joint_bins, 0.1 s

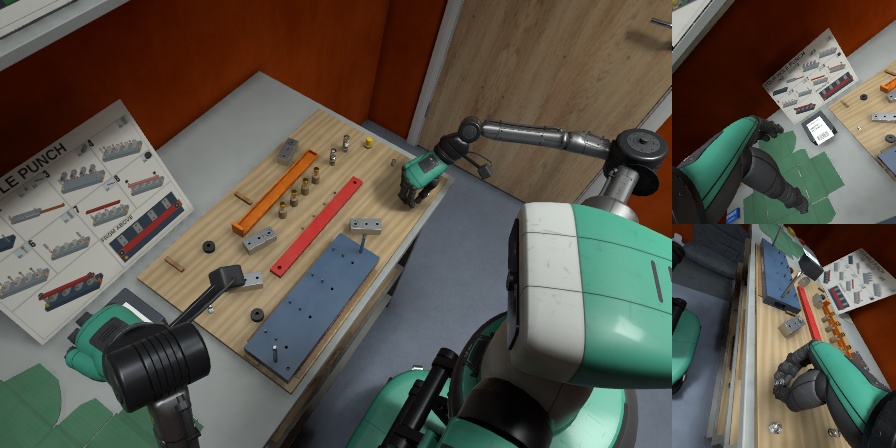R joints 77 101 -79 117 120 -54 -56, 395 -351 876, 0 0 -100, 51 86 0, 4, tips 16 36 124, 23 56 125, 6 55 125, -10 40 63, -21 39 56. L joints 104 60 -41 96 76 -110 26, 491 338 1221, 0 0 -100, -100 0 0, 96, tips 15 12 123, 21 -106 124, 4 -106 125, -13 -107 122, -28 -104 102. Torso joints 206. Base. Camera 228 393 1813, 25 -50 -83, -83 -55 8

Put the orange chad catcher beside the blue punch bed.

128 129 128 130 127 129 130 0 128 128 128 128 128 128 128 128 128 128 128 128 128 128 128 128 128 128 128 128 128 128 255 128 128 128 128 128 128 128 128 128 128 128 128 128 128 128 128 128 128 128
